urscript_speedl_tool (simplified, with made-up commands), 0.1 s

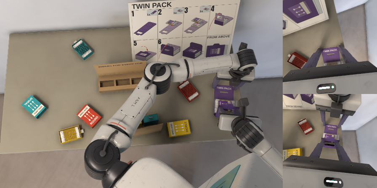R 324 1068 267, 5 87 49, 99 0 -11, 52. L 338 1135 394, 0 100 0, 99 0 -10, 79. Base. Camera 1147, -1 95 30, 100 1 0

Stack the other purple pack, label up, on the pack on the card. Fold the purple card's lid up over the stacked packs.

right: speedl(in_tool([0.048, -0.006, 0.090, 0.00, 0.00, 0.00]), a=5)
right: rq_move(152)
left: speedl(in_tool([0.000, 0.000, 0.000, 0.00, 0.00, 0.00]), a=5)
left: rq_move(110)
set_base([0.000, 0.000, 0.00])
